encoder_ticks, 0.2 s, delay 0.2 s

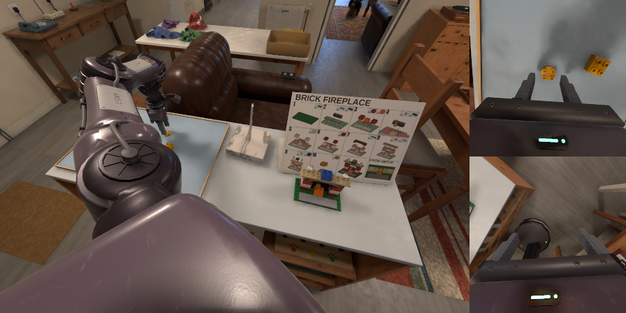R joints -23 141 34 101 -77 42 138, 471 -302 353, 3 -2 -100, -10 -100 1, 110. L joints 77 87 -109 39 -68 24 10, 229 774 46, 0 0 -100, -59 -81 1, 46. Torso joints 769. Base. Head 54 50. Camera 99 64 635, 37 51 -77, 81 -59 0
1785,3647,2430,3200,1170,2527,3615,110,2919,3042,806,2493,1277,2326,2167,46,769,0,0,2048,2661,2622

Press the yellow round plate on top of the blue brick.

1785,3647,2430,3200,1170,2527,3615,110,2862,3024,787,2495,1346,2371,2217,46,769,0,0,2048,2661,2622
